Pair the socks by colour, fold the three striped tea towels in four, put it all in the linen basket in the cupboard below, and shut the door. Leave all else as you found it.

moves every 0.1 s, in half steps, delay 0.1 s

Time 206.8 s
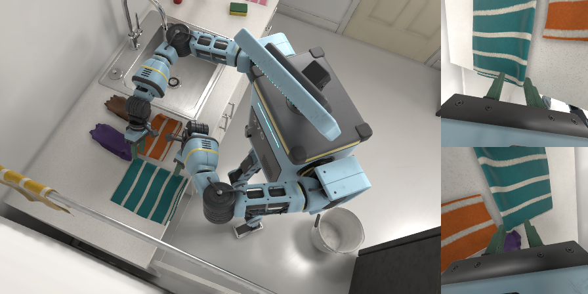C564 R435801380493588453455455423040e473735473 L475800364469589467545545577040e511728311

R505496496503532487500 L489498493504532489500
R506498495501530489500 L488500492504532489500e506488472
R507498496501530489500 L484500490505532491500
R509498495504530489500 L481498487505532491500
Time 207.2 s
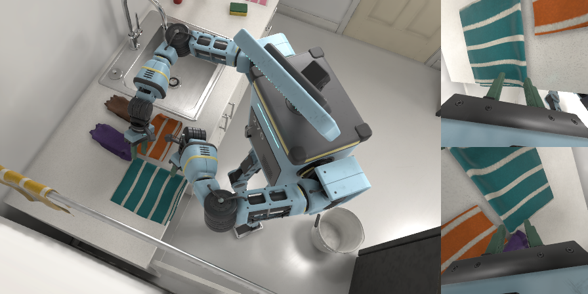C564 R436800380489590457434461435040e472734472 L472800362469592477566538565040e513726305

R509498492504532489500 L479498484504532489500
R511498491503532487500 L476500481504530489500
R514500491503530487500e494490487 L476500481505530491500
R514500491501530489500e494488487 L476500481505532491500
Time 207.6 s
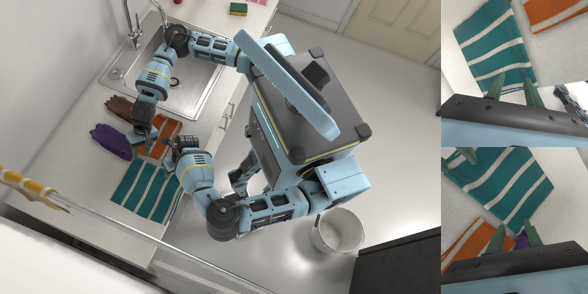C564 R438800378487592462418469452040e471733469 L467800358473595487582530549040e514726298

R512498490501532489500 L474500478504532489500
R514498489503532487500 L474500478504532489500
R517500489504530489500 L472500476505532491500
R517500489504530489500 L472500476505532491500
